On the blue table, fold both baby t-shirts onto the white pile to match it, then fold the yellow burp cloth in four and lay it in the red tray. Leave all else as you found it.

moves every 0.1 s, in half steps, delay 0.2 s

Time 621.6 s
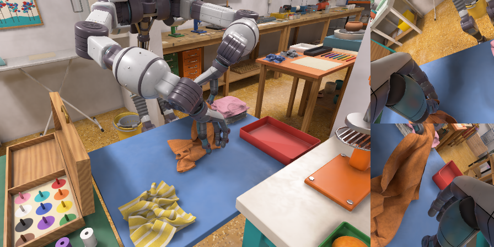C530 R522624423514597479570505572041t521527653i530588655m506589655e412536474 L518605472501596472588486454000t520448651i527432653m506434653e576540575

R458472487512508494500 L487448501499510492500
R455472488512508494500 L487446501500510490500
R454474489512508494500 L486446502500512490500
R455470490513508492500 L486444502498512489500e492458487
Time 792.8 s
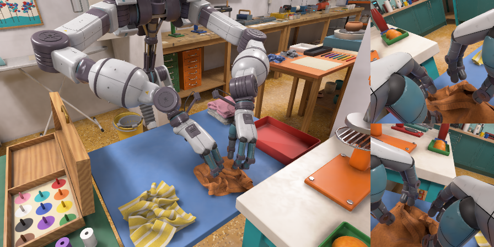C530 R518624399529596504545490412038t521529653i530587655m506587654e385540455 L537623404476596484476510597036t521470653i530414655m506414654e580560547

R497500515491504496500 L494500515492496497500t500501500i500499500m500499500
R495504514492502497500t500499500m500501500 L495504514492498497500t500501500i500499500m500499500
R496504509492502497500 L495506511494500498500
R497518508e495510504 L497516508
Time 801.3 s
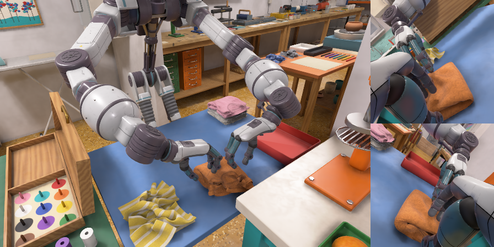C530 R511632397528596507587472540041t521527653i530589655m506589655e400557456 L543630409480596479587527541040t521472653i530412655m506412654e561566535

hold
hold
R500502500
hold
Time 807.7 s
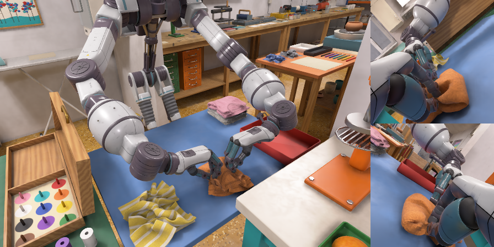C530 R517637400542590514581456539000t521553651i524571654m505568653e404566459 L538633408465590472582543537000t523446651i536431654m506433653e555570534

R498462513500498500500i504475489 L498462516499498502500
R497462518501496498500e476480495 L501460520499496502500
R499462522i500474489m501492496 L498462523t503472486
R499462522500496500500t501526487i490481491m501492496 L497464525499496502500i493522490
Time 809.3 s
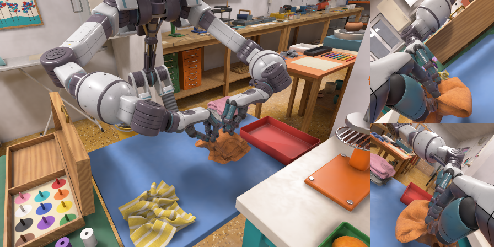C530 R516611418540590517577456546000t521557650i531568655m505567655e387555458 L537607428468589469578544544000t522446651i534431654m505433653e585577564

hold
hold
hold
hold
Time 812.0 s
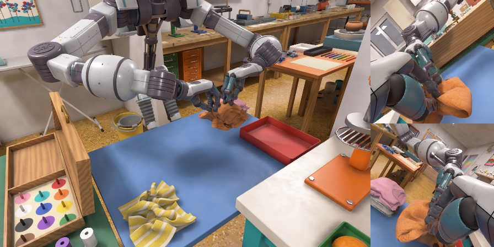C530 R522600452539590520574456552000t521557650i531568655m505567655e377550459 L542596463471589466575543551000t522446651i534431654m505433653e603576599

R522496559501498498500e507500497 L521494561500498500500
R522498559501496498500 L522498562
R523496558 L525498559
R525496554500498500500 L524498556502500501500e513482561
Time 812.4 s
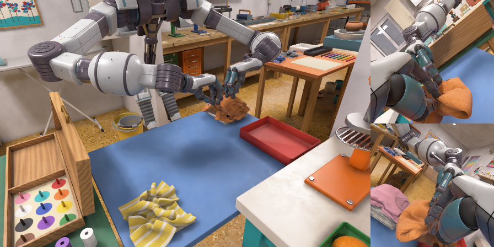C530 R526599464539589521573456552000t521557650i531568655m505567655e378550459 L546595476472589465574543552000t522446651i534431654m505433653e607574612

R526500553 L525498554502498501500
R527500551500498500500 L526500553
R530502551e527498492 L530502551
R533500550e530496492 L531500549
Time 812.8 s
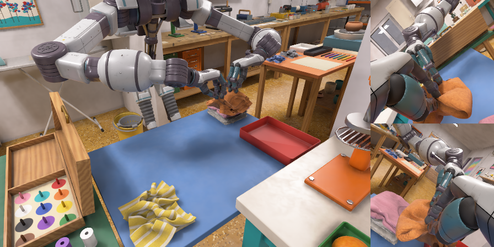C530 R531598476539590521572456554000t521557650i531568655m505567655e381550458 L551594489472589465573543553000t522446651i534431654m505433653e610571626

R534502546e532498493 L534504549500498500500
R532506545500498500500e535502493 L534506546
R530506541e535502493 L532506542
R529506535e531504495 L527508538
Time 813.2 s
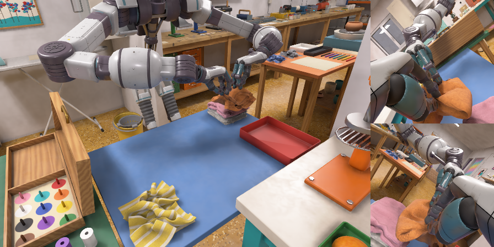C530 R538598485539590521572456554000t521557650i531568655m505567655e387549456 L557595498472589465573543553000t522446651i534431654m505433653e611567638

R524508532e527504497 L524508532
R519510528501498498500e522504496 L520508527
R514514522e518506498 L514516522
R510518517500500500500e514508500 L510520517
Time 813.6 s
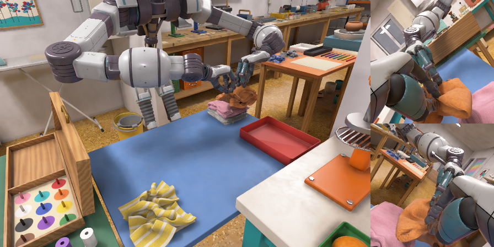C530 R544600494539590522571456555000t521557650i531568655m505567655e394550455 L564596507472589465573544553000t522446651i534431654m505433653e611564648

R508522513 L510522514
R506524512 L506524512
R503514507 L503514507
R502504501
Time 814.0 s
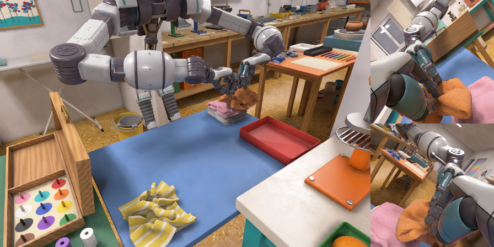C530 R546604498539590522571456555000t521557650i531568655m505567655e397551455 L566601511472589465573544553000t522446651i534431654m505433653e611564652

L498500499500498500500
hold
L500500500
hold
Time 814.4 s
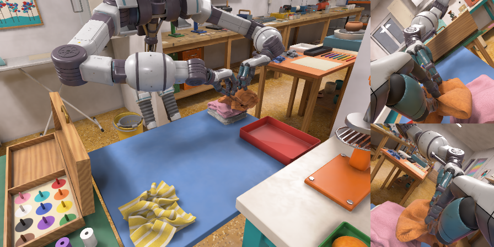C530 R547606499539589522571456555000t521557650i531568655m505567655e398553455 L566602511472589465572544554000t522446651i534431654m505433653e610564653

hold
hold
hold
hold
hold
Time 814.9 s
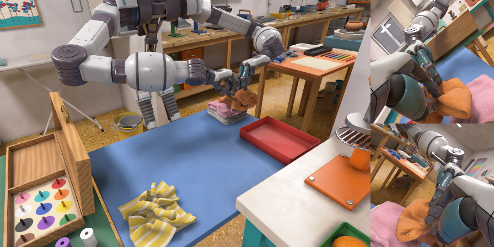C530 R547606499539589522571456555000t521557650i531568655m505567655e398553455 L566602511472589465572544554000t522446651i534431654m505433653e610564653

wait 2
R499506502 L499506502
R498514503 L499512504
R498518503 L499514504
R497516505 L498514506
R495516507 L495516507502502501500
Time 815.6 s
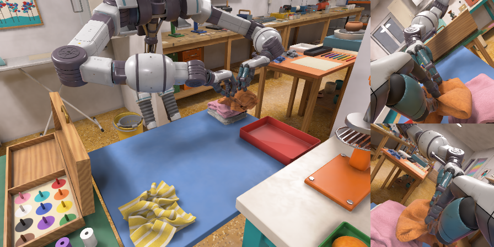C530 R546607499539589522571456555000t521557650i531568655m505567655e398554455 L566604512472589465572544554000t522446651i534431654m505433653e610565653

R494516508502500501500 L494516508
R493512510503500502500 L493512510503500502500
R491510513505500503500 L491510513505500503500
R488510516507500505500 L490510517507500505500
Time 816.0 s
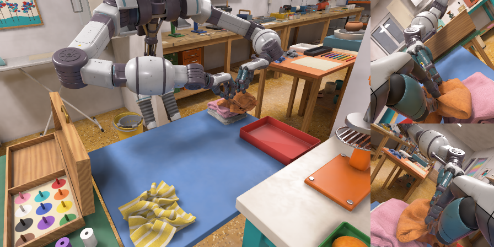C530 R545611500538589523571456555000t521557650i531568655m505567655e397556456 L565607513472589466572544554000t522446651i534431654m505433653e609566654

R487510518507500505500e497500500 L490510517507500505500
R489510519507500505500e497498500 L490510517507500505500
R489508519507500505500e497502500 L488510516507500505500
R489510519507500505500e496506502 L488508516507500505500
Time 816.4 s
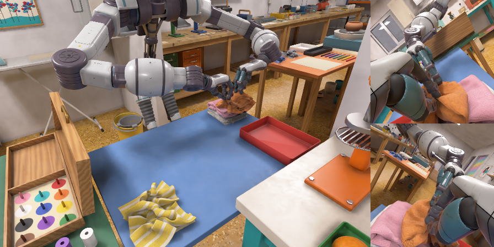C530 R543613504536590527572455553000t521557650i531568655m505567655e396556457 L563609517469590469571544556000t522446651i534431654m505433653e609565656

R487510518507500505500e496506502 L488508516507500505500
R490506515507498505500e496504502 L490506515505500503500
R490510515505498503500e498506503 L491510513505500503500
R494512513e496506502 L492512511
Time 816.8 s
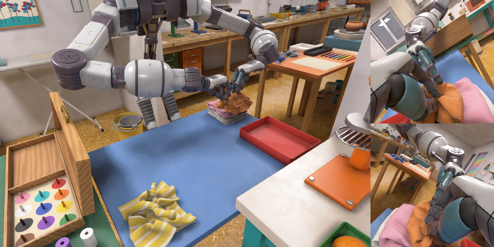C530 R541614508533589530574455551000t521557650i531568655m505567655e395557457 L561610520466590473569543558000t522446651i534431654m505433653e609565658

R495514511498500499500e493504503 L492514511498500499500
R494512508497500498500e493504503 L493514510497502498500
R495510507497500498500e494502501 L497510508497500498500
L499508504498500499500
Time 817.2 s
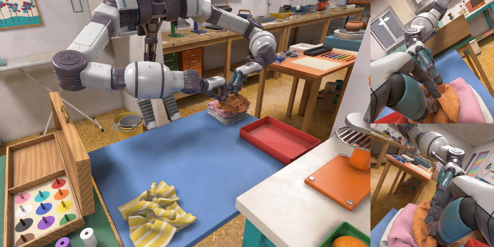C530 R539617511532589532574455551000t521557650i531568655m505567655e395558457 L559613523465590474569543558000t522446651i534431654m505433653e608565660

hold
L500500500
hold
hold
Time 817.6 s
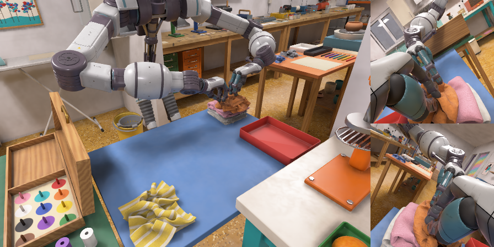C530 R538618511533589531574455551000t521557650i531568655m505567655e394558458 L559614523466590473570543557000t522446651i534431654m505433653e608565661

hold
R500494500504500501500 L501494498504500501500
R500488500509500504500 L501486496509498504500
R501482498511500508500 L501482496513498509500
R503478500515500510500 L502480497515500510500e508492481
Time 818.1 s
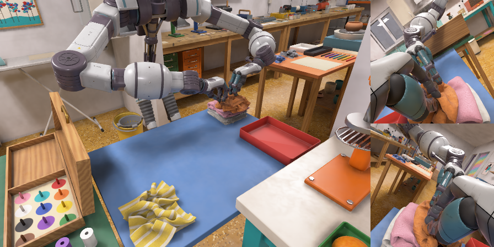C530 R538618511533589532574455551000t521557650i531568655m505567655e394559458 L558614524466590474569543558000t522446651i534431654m505433653e608564660

R502476501517500510500 L502478497515500510500
R500478500517500510500 L502478497516500509500
R500482500515500510500 L500482497516500509500
R500484500511500508500 L500484497511500508500
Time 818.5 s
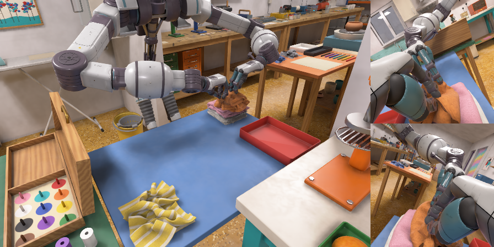C530 R538613512527587541577455546000t521557650i531568655m505567655e395558457 L559610523460590483566541563000t522446651i534431654m505433653e610563657

R499490502 L500490500507500505500
hold
hold
hold
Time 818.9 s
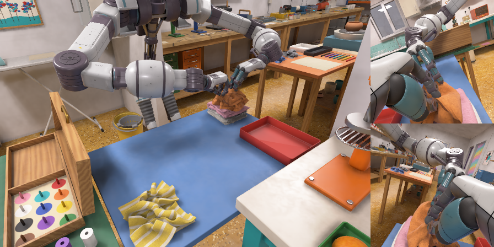C530 R538610512522585548579456542000t521557650i531568655m505567655e396558457 L558607523455589491564539566000t522446651i534431654m505433653e611563654

hold
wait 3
R502496497 L502496497
R505490493 L505492493
R507486493e506488495 L507488493
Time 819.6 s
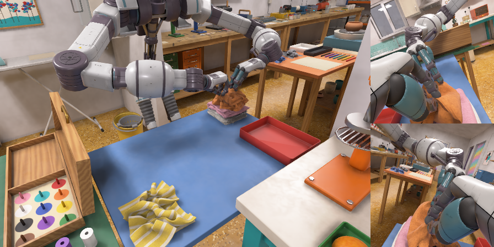C530 R538610512522585548579456542000t521557650i531568655m505567655e396558457 L558606523455589491564539566000t522446651i534431654m505433653e611563654

R509486491502500501500 L509486491
R507486490 L509484491500500503500
R507486490 L507486490
R506486492 L506488492
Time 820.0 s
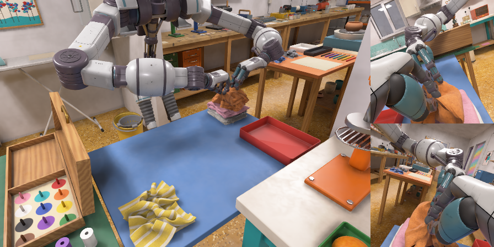C530 R539608511522585548579456542000t521557650i531568655m505567655e397557456 L560604522455589491564539566000t522446651i534431654m505433653e611563653

R505488493 L505490493
R503494495
R503498500 L501498498
hold
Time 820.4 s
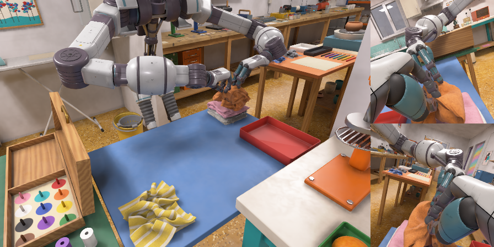C530 R541605509522585548579456542000t521557650i531568655m505567655e398556456 L561601520454588491564540566000t522446651i534431654m505433653e611563651

hold
hold
hold
hold
hold
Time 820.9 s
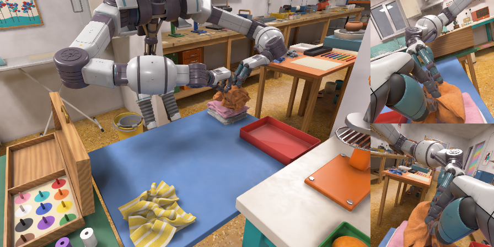C530 R541604509522585548579456542000t521557650i531568655m505567655e399555456 L561601520454588491564540566000t522446651i534431654m505433653e611563651

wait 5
R499500502497500498500 L499500502495500497500
R499500502492500494500 L499498502490500493500
R496500502487500491500 L497498505487500491500
R496500502485500490500 L497498505485500490500
R495500504483500490500e488482496 L495498507482500487500
